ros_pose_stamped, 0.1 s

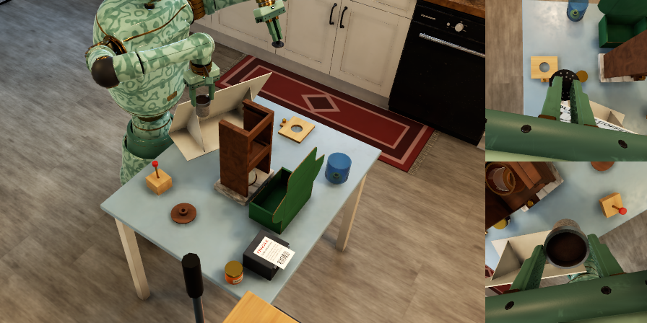R 470 -162 389, -2 0 -100, -36 -93 1, 57. L 512 227 453, 49 -11 -86, -21 -98 0, 13. Base. Camera 1328 -1120 1402, -41 57 -72, 81 59 1
right_pose: {position: {x: 0.4703, y: -0.1624, z: 0.3890}, orientation: {x: 0.983, y: -0.181, z: -0.011, w: 0.005}}
right_gripper: {position: 0.0574}
left_pose: {position: {x: 0.5117, y: 0.2269, z: 0.4531}, orientation: {x: 0.959, y: -0.103, z: 0.261, w: 0.029}}
left_gripper: {position: 0.0125}
base: {forward: 0.0000, left: 0.0000, turn_left: 0.000}

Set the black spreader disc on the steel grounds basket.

right_pose: {position: {x: 0.5047, y: -0.1235, z: 0.3730}, orientation: {x: 0.975, y: -0.223, z: -0.009, w: 0.001}}
right_gripper: {position: 0.0474}
left_pose: {position: {x: 0.5115, y: 0.2269, z: 0.4532}, orientation: {x: 0.959, y: -0.104, z: 0.261, w: 0.030}}
left_gripper: {position: 0.0000}
